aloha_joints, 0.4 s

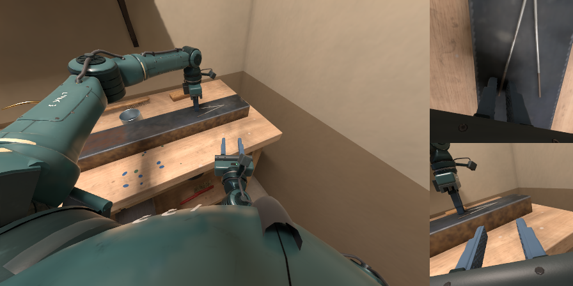R joints 22 11 -73 112 -56 -64 -109, 436 74 975, 96 29 0, 29 -96 2, 44. L joints 92 31 -100 52 96 -84 -37, 613 285 957, 0 1 -100, -84 -54 -1, 15. Torso joints 416. Camera 104 25 1341, 63 21 -75, 32 -95 0
[1.599, 0.537, -1.740, 0.908, 1.677, -1.463, -0.640, 0.13, 0.392, 0.200, -1.270, 1.953, -0.970, -1.109, -1.907, 0.40, 0.416]

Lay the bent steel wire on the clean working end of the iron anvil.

[1.639, 0.549, -1.724, 0.938, 1.679, -1.513, -0.623, 0.14, 0.392, 0.200, -1.270, 1.953, -0.970, -1.109, -1.907, 0.40, 0.416]
